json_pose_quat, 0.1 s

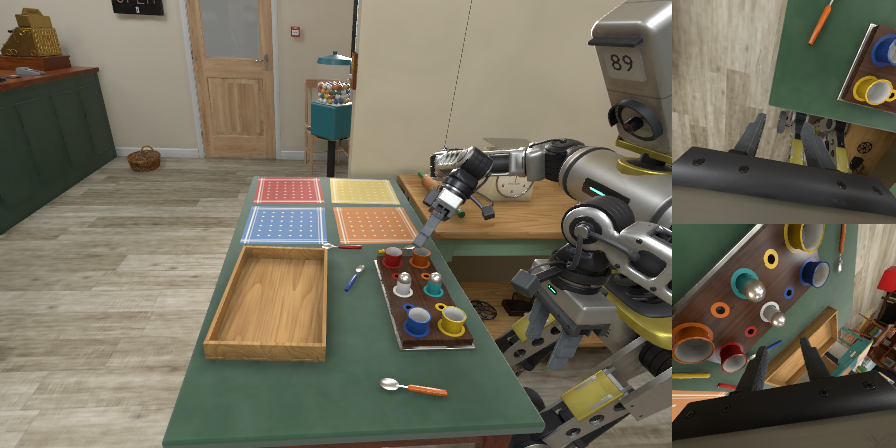R 453 -56 139, 56 29 -78, 27 83 50, 44. L 348 255 140, 0 0 -100, 0 -100 0, 50. Base. Camera 713 629 543, -9 -88 -46, -100 8 4
{"right": {"position": [0.453, -0.056, 0.139], "rotation": [0.256, 0.204, 0.920, 0.214], "gripper": 0.044}, "left": {"position": [0.348, 0.255, 0.140], "rotation": [0.001, 1.000, -0.002, -0.002], "gripper": 0.050}, "base": [0.000, 0.000, 0.000]}

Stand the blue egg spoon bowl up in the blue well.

{"right": {"position": [0.466, -0.063, 0.143], "rotation": [0.223, 0.269, 0.904, 0.247]}}
